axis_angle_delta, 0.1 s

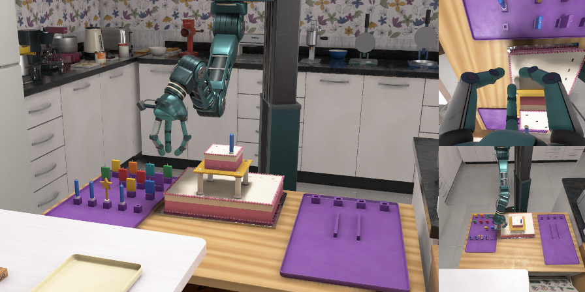R 314 498 197, 5 5 -100, -82 -57 -7, 31, tips 0 -24 152, 20 12 153, -20 12 152. Base. Camera 347 1959 653, -11 -95 -29, -99 12 1

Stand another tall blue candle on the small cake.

position: 4.5 -0.9 -2.9; rotation: 0.22 -0.18 -0.96 5.3; gripper: 3.1; thumb: 0.0 0.1 0.0; index: 0.0 0.0 0.0; middle: 0.0 0.0 0.0
base: 0.0 0.0 0.0
